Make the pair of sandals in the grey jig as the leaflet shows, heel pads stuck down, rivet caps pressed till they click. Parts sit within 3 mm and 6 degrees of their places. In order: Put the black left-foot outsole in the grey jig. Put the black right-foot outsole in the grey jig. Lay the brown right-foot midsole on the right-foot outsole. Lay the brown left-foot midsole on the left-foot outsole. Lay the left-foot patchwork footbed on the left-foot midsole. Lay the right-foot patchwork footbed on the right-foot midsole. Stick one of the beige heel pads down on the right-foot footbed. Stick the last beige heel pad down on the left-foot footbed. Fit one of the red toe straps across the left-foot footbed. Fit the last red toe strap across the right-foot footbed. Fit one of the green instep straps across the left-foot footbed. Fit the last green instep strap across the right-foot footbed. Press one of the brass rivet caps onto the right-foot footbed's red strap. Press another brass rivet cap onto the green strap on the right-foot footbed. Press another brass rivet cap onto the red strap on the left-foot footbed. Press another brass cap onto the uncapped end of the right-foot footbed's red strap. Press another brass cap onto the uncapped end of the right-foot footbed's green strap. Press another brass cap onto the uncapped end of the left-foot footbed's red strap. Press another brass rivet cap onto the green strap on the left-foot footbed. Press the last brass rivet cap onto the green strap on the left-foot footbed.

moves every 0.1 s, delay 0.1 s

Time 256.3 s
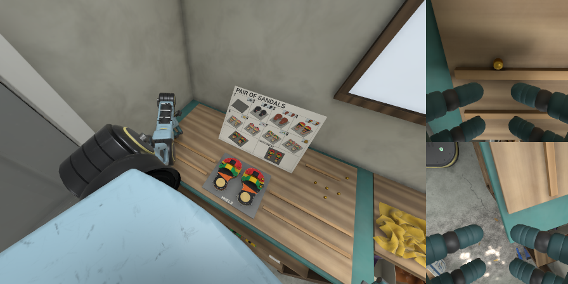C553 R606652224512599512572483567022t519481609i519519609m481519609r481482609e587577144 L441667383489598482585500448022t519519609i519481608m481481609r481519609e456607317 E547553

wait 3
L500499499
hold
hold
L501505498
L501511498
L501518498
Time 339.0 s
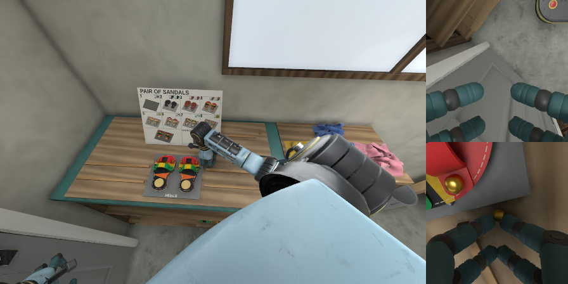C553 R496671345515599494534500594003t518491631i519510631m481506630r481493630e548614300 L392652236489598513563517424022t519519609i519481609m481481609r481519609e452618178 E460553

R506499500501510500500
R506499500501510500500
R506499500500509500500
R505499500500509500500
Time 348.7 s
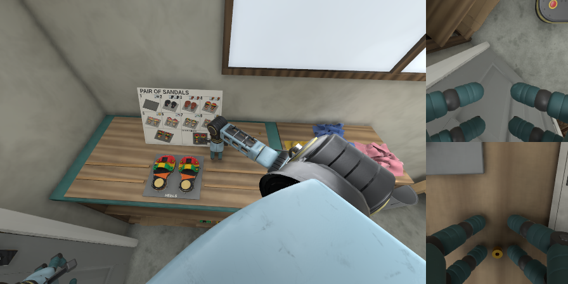C553 R504673358500600501507499600021t518481631i519518631m481519631r481481631e558611304 L392652236489598513563517424022t519519609i519481609m481481609r481519609e452618178 E460553

hold
Rt500505500i500495500m500495500r500505500
hold
R501502499i500495500m500495500
Rt500505500i500495500m500495500r500505500
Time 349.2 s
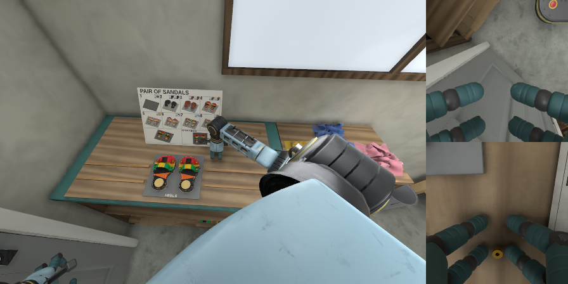C553 R504673358500600501507499600014t518485631i519516631m481515631r481484631e558611304 L392652236489598513563517424022t519519609i519481609m481481609r481519609e452618178 E460553

Rt500505500i500495500m500495500r500505500
Rt500505500i500495500m500495500r500505500
Rt500505500i500494500m500495500r500505500
Rt500505500i500494500m500500499r500501500
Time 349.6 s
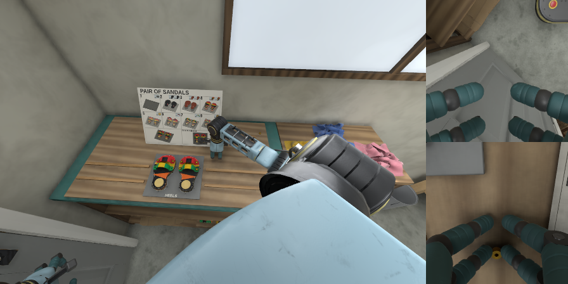C553 R504673358500600501507499600006t518490631i519512631m481511631r481487631e558611304 L392652236489598513563517424022t519519609i519481609m481481609r481519609e452618178 E460553

Rt500505500i500494500m500500499r500500499
Rt500501500i500498499m500496499r500504499
Rt500503498i500494497m500491497r500509497
Rt500504497i500493496m500490496r500510496
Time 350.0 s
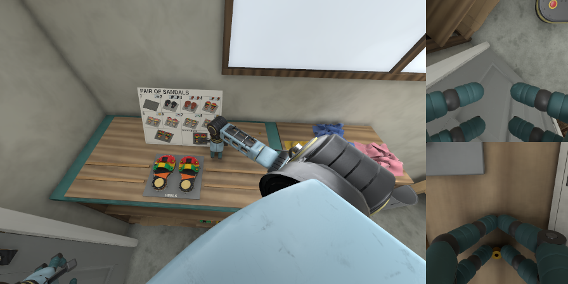C553 R504673358500600501507499600000t518494631i519507631m481511631r481488631e558611304 L392652236489598513563517424022t519519609i519481609m481481609r481519609e452618178 E460553

Ri500492496m500490496r500510496
R501502500t500504498r500510497
Ri500493497m500491497
hold
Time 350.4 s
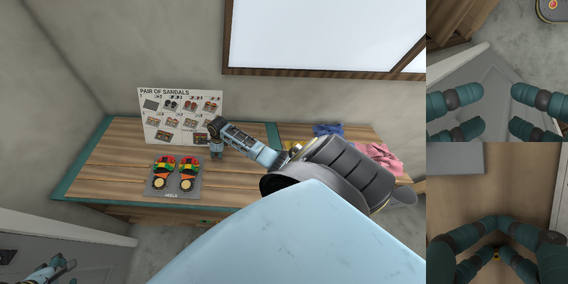C553 R504673358500600500507500600000t518494630i519506630m481509631r481489631e558611304 L392652236489598513563517424022t519519609i519481609m481481609r481519609e452618178 E460553

hold
R502499500500500503500
R502497500501500506500
R503495500501500509500t500502499i500496498m500494498r500506498
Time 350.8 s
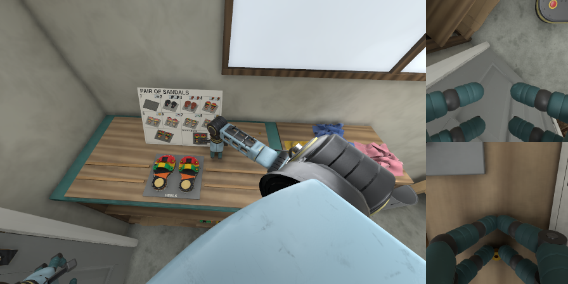C553 R504673358499600500506500600000t518494630i519506630m481509631r481489631e559611304 L392652236489598513563517424022t519519609i519481609m481481609r481519609e452618178 E460553

R503495499501500511500i500497499
R503495499501500513500t500501500m500494498
R503497499501500514500
R503497499501500514500
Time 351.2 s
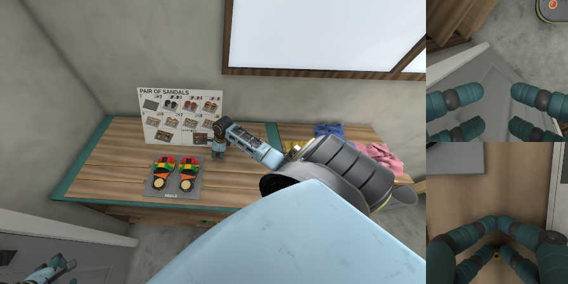C553 R504671358487599501507500600000t518494631i519507631m481510631r481489631e564611300 L392652236489598513563517424022t519519609i519481609m481481609r481519609e452618178 E460553

R503498499501500514500t500502499
R503498499502500514500
R503498499502500514500
R503497499501500514500
